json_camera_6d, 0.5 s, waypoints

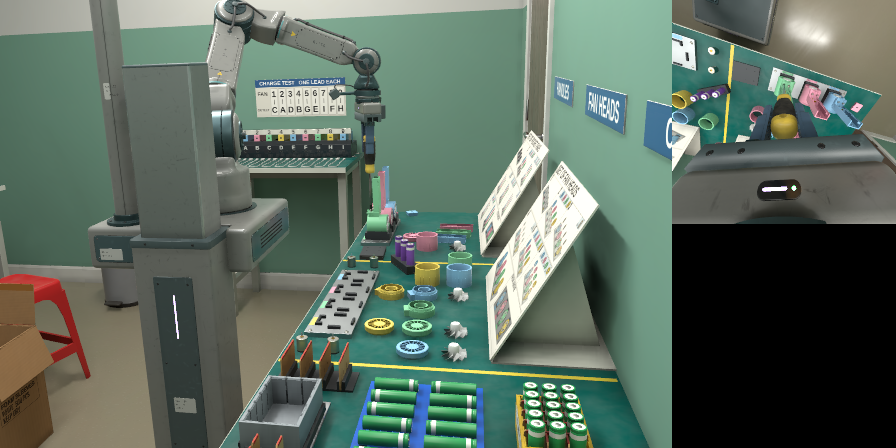R 84 -200 1711, 2 97 25, -19 -24 95, 31. Base. Camera 1285, -4 -97 -24
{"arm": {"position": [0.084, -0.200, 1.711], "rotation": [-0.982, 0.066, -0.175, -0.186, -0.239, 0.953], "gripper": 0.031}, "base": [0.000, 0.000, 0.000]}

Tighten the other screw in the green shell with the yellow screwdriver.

{"arm": {"position": [0.088, -0.205, 1.706], "rotation": [-0.533, 0.212, -0.819, -0.846, -0.106, 0.523], "gripper": 0.000}, "base": [0.000, 0.000, 0.000]}
